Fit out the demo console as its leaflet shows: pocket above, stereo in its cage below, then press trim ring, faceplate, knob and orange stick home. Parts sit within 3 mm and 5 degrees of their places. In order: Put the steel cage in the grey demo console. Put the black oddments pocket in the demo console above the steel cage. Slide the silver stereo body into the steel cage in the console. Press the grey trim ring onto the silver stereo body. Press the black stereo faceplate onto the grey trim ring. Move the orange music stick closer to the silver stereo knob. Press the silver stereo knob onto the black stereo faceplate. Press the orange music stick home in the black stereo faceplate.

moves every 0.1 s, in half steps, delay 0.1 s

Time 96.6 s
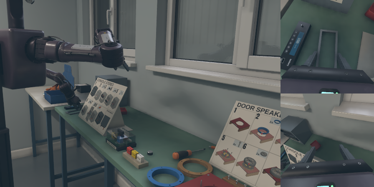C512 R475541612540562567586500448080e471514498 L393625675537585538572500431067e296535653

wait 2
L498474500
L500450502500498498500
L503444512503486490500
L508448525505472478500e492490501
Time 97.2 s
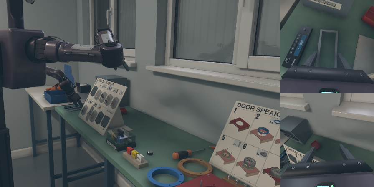C512 R475541612540562567586500448080e471514498 L394617676538583540575498434067e294533654

L518452537504458466500
L521456547505448456500
L521460549505448450500
L519462549506450446500
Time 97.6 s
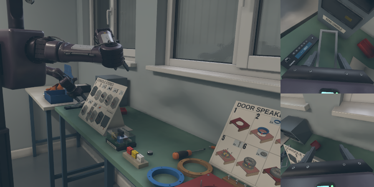C512 R475541612540562567586500448080e471514498 L398607686544569558589474464067e292534653

L519464547506452444500
L519468545504456442500
L519474547504462438500
L519476547504464436500
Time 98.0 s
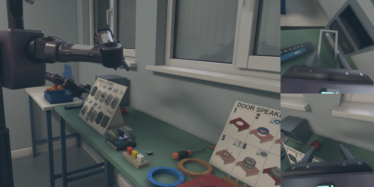C512 R475541612540562567586500448080e471514498 L403601697547547575576436492067e294539651

L519480545504468434500
L519484545505472432500
L517488543505476432500e559540484
L517492541504482436500
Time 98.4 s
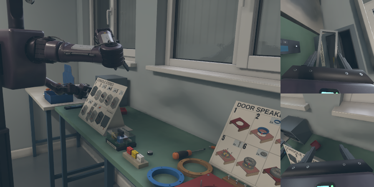C512 R475541612540562567586500448080e471514498 L407597707547522586536407504067e304547649

L522496536503488448500
L526500530502492464500
L530502526501496482500
L531506522
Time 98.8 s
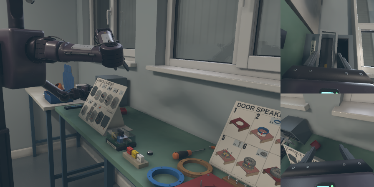C512 R475541612540562567586500448080e471513498 L413598715545507589507400504067e316554644

L519504511
hold
L496498498
hold
